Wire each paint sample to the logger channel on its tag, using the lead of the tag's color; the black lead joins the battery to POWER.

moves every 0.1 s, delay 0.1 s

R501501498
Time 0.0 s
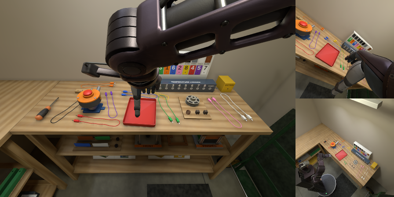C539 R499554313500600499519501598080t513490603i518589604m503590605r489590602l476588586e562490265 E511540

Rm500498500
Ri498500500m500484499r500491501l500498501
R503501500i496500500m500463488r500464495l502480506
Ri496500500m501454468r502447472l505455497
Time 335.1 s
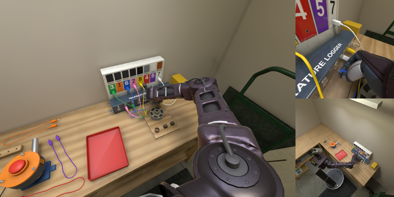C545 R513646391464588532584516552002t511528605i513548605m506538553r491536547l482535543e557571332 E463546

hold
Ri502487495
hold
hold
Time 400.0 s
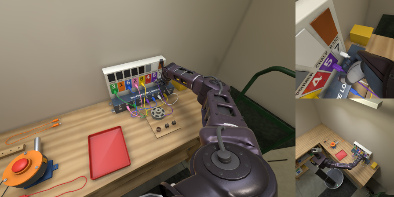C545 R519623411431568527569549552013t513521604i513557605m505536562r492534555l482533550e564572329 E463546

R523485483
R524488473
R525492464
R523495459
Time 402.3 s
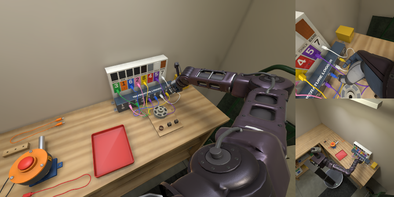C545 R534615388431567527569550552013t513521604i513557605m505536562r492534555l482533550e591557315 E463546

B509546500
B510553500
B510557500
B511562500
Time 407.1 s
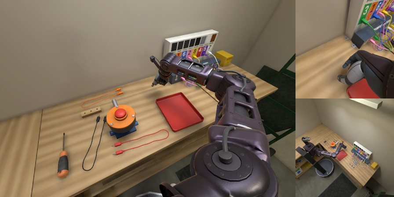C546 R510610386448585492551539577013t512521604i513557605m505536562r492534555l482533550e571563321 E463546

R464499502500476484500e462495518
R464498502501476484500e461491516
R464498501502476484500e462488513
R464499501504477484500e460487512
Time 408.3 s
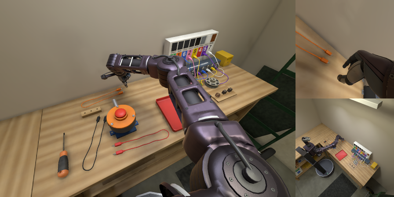C546 R468612388529596499474509596013t512521604i513557605m505536562r492534555l482533550e521553333 E463546

R471523497511483490500
R478521497509487493500
R488513499505492496500
R496505499
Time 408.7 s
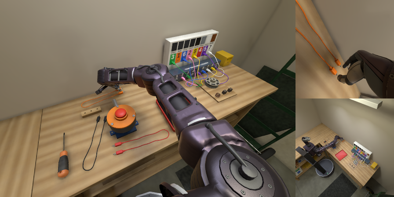C546 R458621388540589520454501589013t512521604i513557605m505536562r492534555l482533550e510559330 E463546

R499500499501499500500
hold
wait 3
R500499498
R499497496
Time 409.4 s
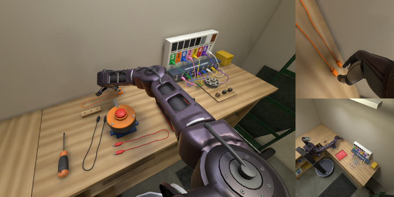C546 R457621389540589522452500588013t512521604i513557605m505536562r492534555l482533550e509560329 E463546

hold
hold
hold
R501508498500498500500
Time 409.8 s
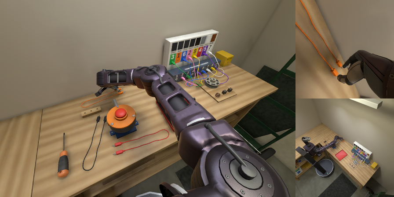C546 R457621388540589522452500588013t512521604i513557605m505536562r492534555l482533550e509560329 E463546

R502517497500496500500
R502519498
R501515499500498500500
R499509498
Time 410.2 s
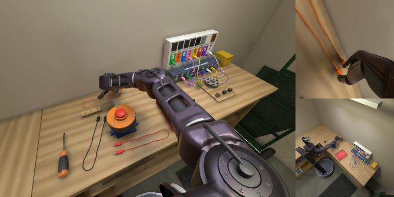C546 R457626388539589523449500586013t512521604i513557605m505536562r492534555l482533550e509563329 E463546

hold
hold
hold
Rt500504500i500496500
hold
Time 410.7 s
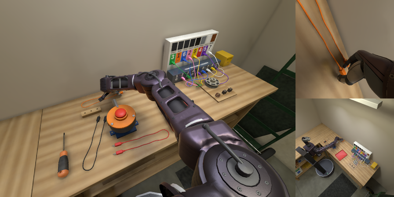C546 R457629388539589523448500586012t513522604i513557605m505536562r492534555l482533550e509564329 E463546

Rt500504500i500496500
Rt500504500i500496500
Ri500496500
Rt500504500i501496500
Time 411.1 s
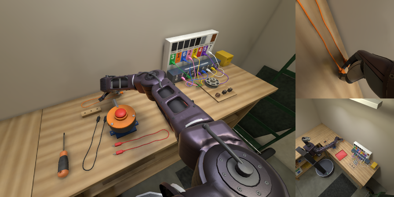C546 R457629388539589523448500586005t513527604i513552605m505536562r492534555l482533550e509564329 E463546

Rt500504500i501495500
Rt500502499i500497499
Rt501506498i501493498m500500499r500500499l500500499
Rt501511496i502489496m500500497r500500497l501500498
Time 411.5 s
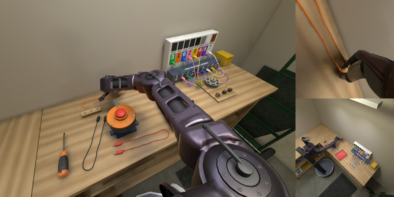C546 R457629388539589523448500586003t513528604i513550606m505536562r492534555l482533550e509564329 E463546

hold
Rt501512496i502489496m500500497r500500498l501500498
Rm500500497r500500498l500500498
R500499499r500500498l500500498
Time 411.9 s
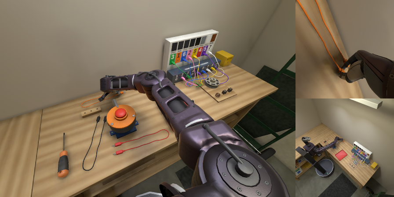C546 R457629388539589523448500586001t513529604i514550605m505537559r492534553l483533547e509564329 E463546

Rm500500497r500500498l500500498
R500497499t502513496i502486495r500500498
R500486499t502518494i502482493m500500498r500500498l500501498
R501474497t502518493i502482492m500500498r500500498
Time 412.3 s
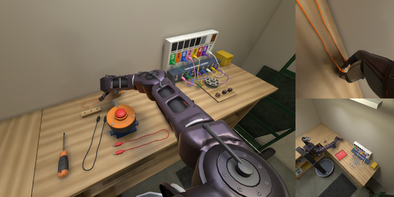C546 R457628388539589523448500586001t513529604i515549605m505537555r492534550l482533545e509564329 E463546

R504465491500495500500t503519493r500501498
R508462484500490500500m500501498l500501499
R513467474500483500500i503482492
R517473466500478500500r499501499e551478506
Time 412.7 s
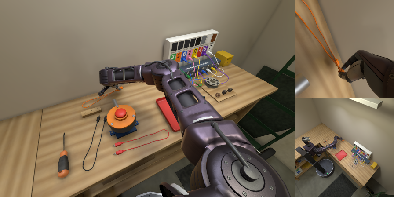C546 R460614384536589527440500580001t513529604i514549605m505537553r492534548l482534543e518557332 E463546

R519476462500475500500e553480503
R519477461499474500500i496481491r500501499l500501499
R519477460499474499500t507517493i495481491r500501499
R518478462500475499500
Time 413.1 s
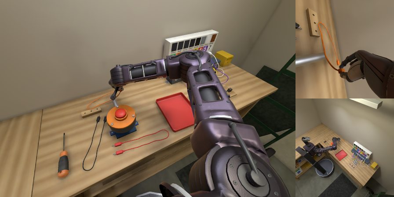C546 R467605369524589538416500554000t509532603i521548605m505538553r492535547l482535543e538549333 E463546

R515481468500478500500t510517493
R511486476499484500500
R506492486499491500500t509518492i500481491
hold
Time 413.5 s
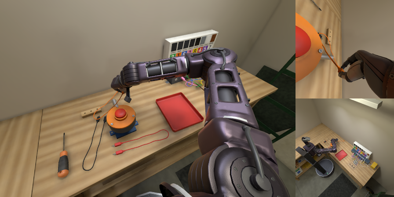C546 R472598358513589544404500530001t515529604i516549606m505538553r492536547l482536542e553546330 E463546

Rt503519492
hold
Rt499518493
hold
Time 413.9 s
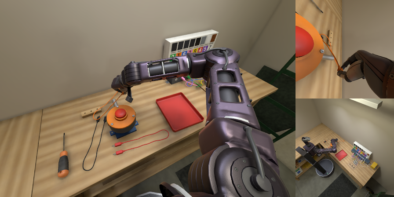C546 R472598357513589543404500528001t518530604i516549605m505538553r492536547l482536542e555546329 E463546

B500499500
B499493500
B497482500
B494470500
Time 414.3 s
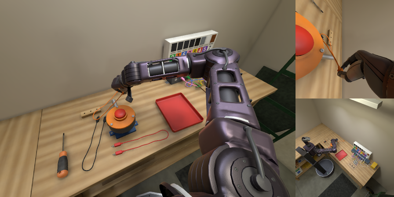C546 R473597358513589543404500528001t517529604i516549605m505538553r492536547l482536542e555546329 E463546

B492460500
B491453500
B491450499
B491449499
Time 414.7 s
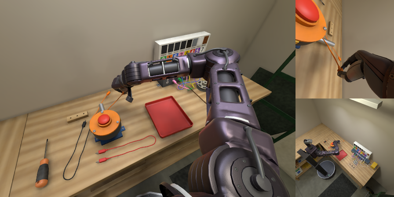C546 R472598358513589543404500528001t517529604i516549605m505538553r492536547l482536542e552546328 E463546

B491452500
B492459500
B494468500
B496479500
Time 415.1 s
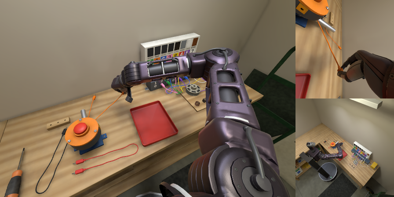C546 R472598357512589543404500528001t517529604i516549605m505538553r492536547l482536542e552546328 E463546

B499491500
Rt499518493
hold
hold
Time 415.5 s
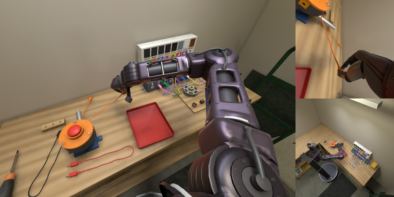C546 R472597357513589543404500528001t517529604i516549605m505538553r492536547l482536542e555546329 E463546

hold
hold
hold
hold
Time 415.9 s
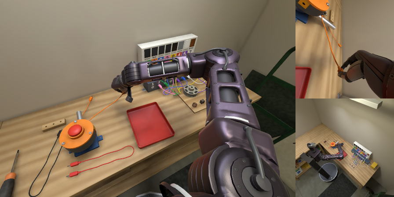C546 R472598357513589543404500528001t515529604i516549605m505538553r492536547l482536542e555546329 E463546

R510500509500495500500
R523501520500489500500
R535505527500483500500
R541510529500480500500
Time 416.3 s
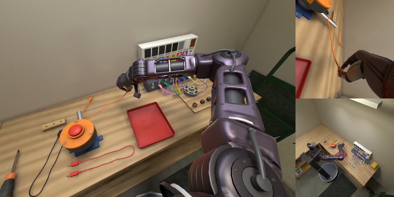C546 R478598363508589544402500518001t515529604i516549605m505538553r492536547l482536542e560546328 E463546

R541515526500479500500
R538519522501478500500
R539521519501478499500
R544520518501477499500
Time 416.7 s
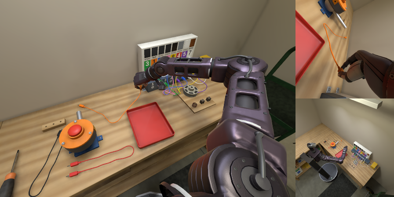C546 R494605374495589544401500489001t515529604i516549605m505538553r492536547l482536542e571549322 E463546

R546517516500477500500
R546513514500480501500
R535515512501485501500
R517523511501491500500
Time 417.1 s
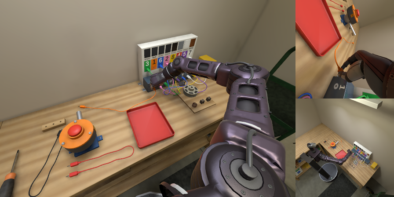C546 R513612381482589541408500461001t515529604i516549605m505538553r492536547l482536542e574554320 E463546

R502526510
R496523510
R496514507
R497506502
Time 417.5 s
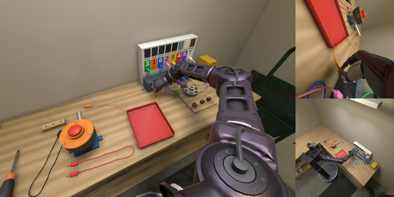C546 R515622385480589540410500456001t515529604i516549605m505538553r492536547l482536542e569559323 E463546

hold
hold
R500499499
hold
hold
